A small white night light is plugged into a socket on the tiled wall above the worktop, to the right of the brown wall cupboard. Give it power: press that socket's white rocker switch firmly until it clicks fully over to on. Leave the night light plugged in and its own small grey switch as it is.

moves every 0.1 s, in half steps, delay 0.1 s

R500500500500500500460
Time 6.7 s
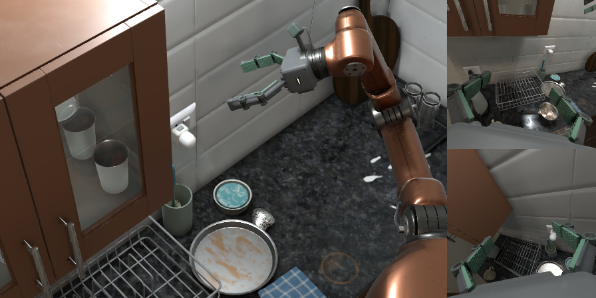C549 R511779546412546511521517596138e608822568 L485824412458533585591521537138e545842286

R502514504501504499460
R502534510501508496460
R502564521501516493460
R501588531502522491460
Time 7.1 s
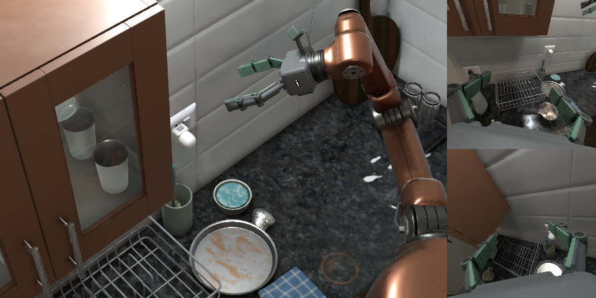C549 R511784548413547514525516596115e609824567 L485824412458533585591521537138e545842287

R502606537502526489460
R502612540504528487460
R501614541504530487460
R498614541504530487460
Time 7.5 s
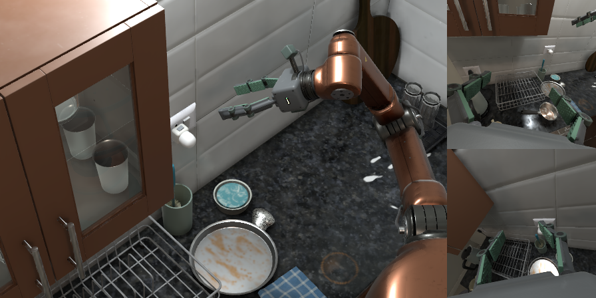C549 R511802554420552528540513591079e614832566 L485824412458533585591521537138e545842287

R496612543504530487460
R495612544504528487460
R491610546504528487460
R487610547504528487460
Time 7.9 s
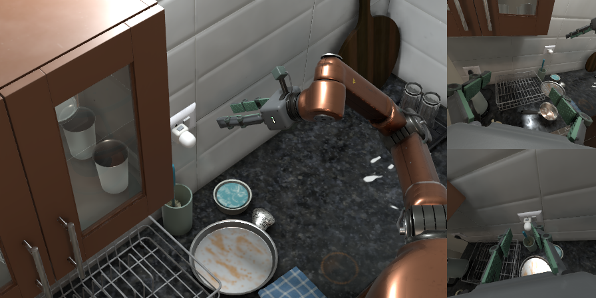C549 R510821561429557542555508583042e618837564 L485824412458533585591521537138e545842287

R482604549504528487460
R477594549502526489467
R475576545502522491500
R476558538501518493500
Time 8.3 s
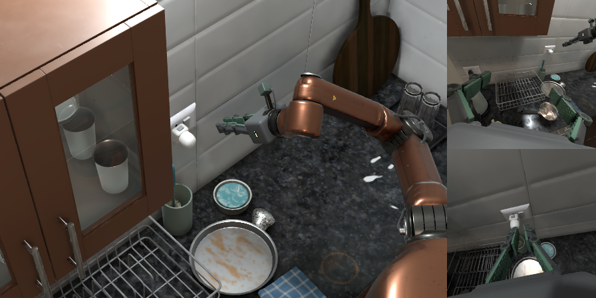C549 R507837570440560553567502574007e617838564 L485824412458533584591521537138e545842287

R481536526503514494500
R489520515
hold
hold
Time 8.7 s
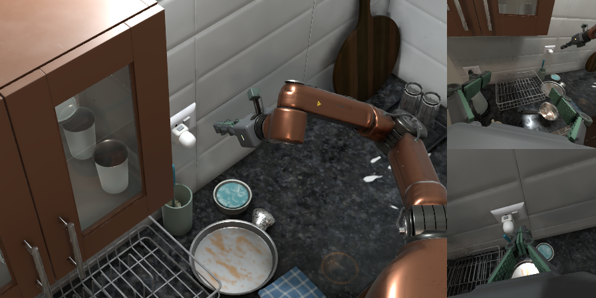C549 R504842573445561557572500570000e615837564 L485824412458533584591521537138e545842287

hold
R485514511
R470530521497498500500
R453546533
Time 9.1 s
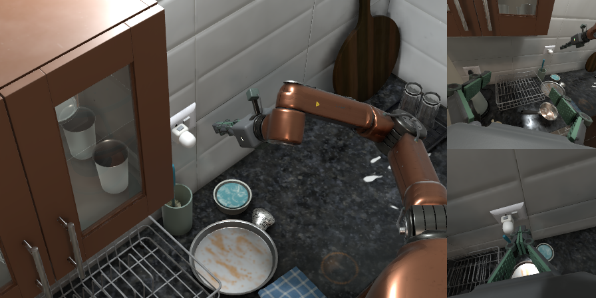C549 R501844575445562556572500570000e614838564 L485824412458533585591521537138e545842287

R447554541
R444552544
R447544544
R452530540
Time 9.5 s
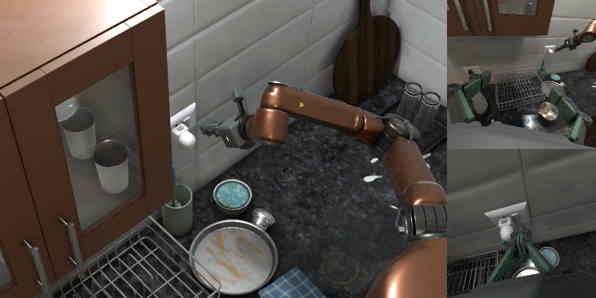C549 R493852581445562556572500570000e610841563 L485824413458533584591521537138e545842287

R461518537
R470508530
R477502525
R480500519
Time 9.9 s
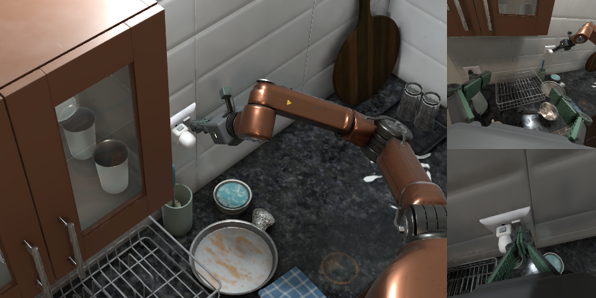C549 R487854587445562556571500570000e606841563 L485824413458533585591521537138e545842287

R484500518
hold
R491500510
hold
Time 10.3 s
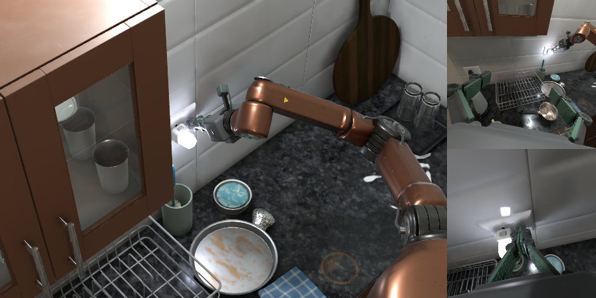C549 R487854588445563555571500570000e605841563 L486823412458533585591521537138e545842287

hold
R504498496
R520494481
R541486461 L499500501
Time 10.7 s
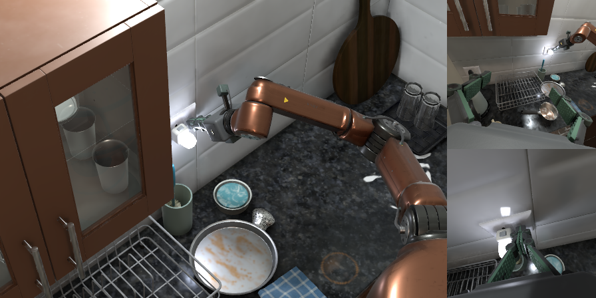C549 R487854587445562556571501570000e606841563 L485824412458533585591521537138e545842286

R558474445
R571456434
R579444428500500500540
R584438425500500500540
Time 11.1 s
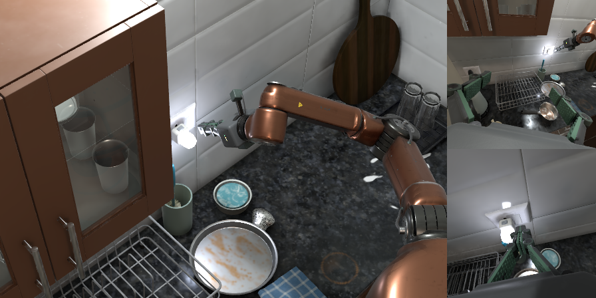C549 R497848577444561556571501570000e612839564 L485823412458533585591521537138e545842286

R591432424499500499540
R594430421500500497540
R594430421500502497540e527460511
R587440428501502499540e536438514
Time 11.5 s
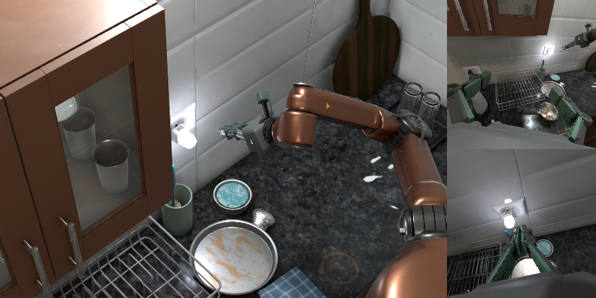C549 R512837565444561555571501571010e618836564 L485823412458533585591521537138e545842286

R575450438501502499540e538420515
R560464452500500497540e536418511
R542474463500500497540e529430510
R524484476499500499540e516450504
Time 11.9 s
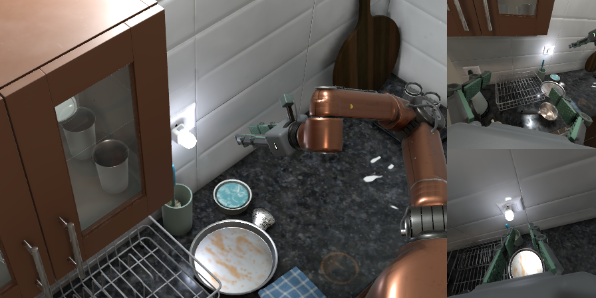C549 R523830556444561556571501571045e625824566 L485823412458533585591521537138e545842286

R511492488499500499540e504474501
R504496496499500499540
R501498501500500500540
R501500501500500500540
